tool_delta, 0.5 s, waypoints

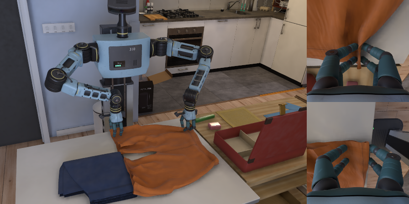R -174 880 1283, -1 100 2, -36 -2 93, 47, tips 19 -31 131, 19 32 131, -19 31 131, -19 -31 131. L 234 883 1337, -1 100 1, -36 -1 93, 4, tips 18 14 129, 19 -6 127, -19 -8 128, -19 12 128. Base. Camera 1677, 2 47 88, 100 -4 0

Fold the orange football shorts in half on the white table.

R500498502499500500474t500513497i500480495m500480495r500520495 L500499499500500500524t500510502i500482504m500483503r500513503 B500500500
